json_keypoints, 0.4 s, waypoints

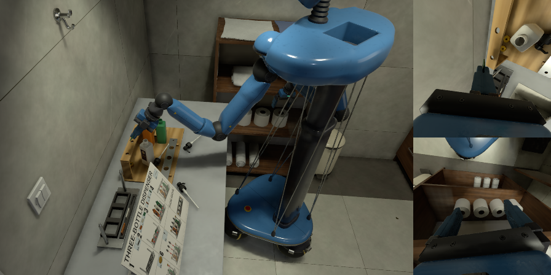R 250 -230 864, 24 -2 -97, 45 89 9, 94. L 364 721 1066, 32 57 -76, -62 -48 -62, 2. Base. Camera -602 1147 1979, 55 -49 -67, -65 -76 2
{"right": {"points": [221.7, -227.6, 980.0, 224.9, -280.5, 858.2, 276.0, -179.2, 868.8]}, "left": {"points": [326.1, 652.9, 1157.6, 357.1, 715.7, 1059.5, 371.0, 726.5, 1073.3]}, "base": [0.0, 0.0, 0.000]}

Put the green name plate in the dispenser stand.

{"left": {"points": [251.9, 774.7, 1145.5, 251.2, 811.9, 1031.0, 265.6, 825.0, 1036.9]}, "base": [0.0, 0.1, 0.000]}
